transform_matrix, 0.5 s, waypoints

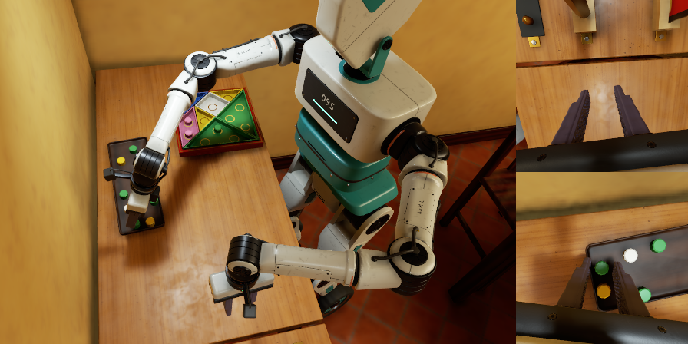R 652 -139 54, 24 -16 -96, -56 -83 0, 36. L 540 250 118, 0 0 -100, 97 -24 0, 40. Base. Camera 763 540 1096, -38 -49 -79, -84 53 8
right matrix: 0.791 -0.561 0.244 0.652 -0.537 -0.828 -0.164 -0.139 0.294 -0.002 -0.956 0.054; gripper: 0.036
left matrix: 0.240 0.971 0.002 0.540 0.971 -0.240 0.003 0.250 0.003 0.001 -1.000 0.118; gripper: 0.040
base: 0.000 0.000 0.000

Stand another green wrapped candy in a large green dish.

right matrix: 0.790 -0.561 0.245 0.650 -0.537 -0.828 -0.163 -0.140 0.295 -0.003 -0.956 0.029
left matrix: 0.240 0.971 0.002 0.540 0.971 -0.240 0.002 0.250 0.003 0.001 -1.000 0.118
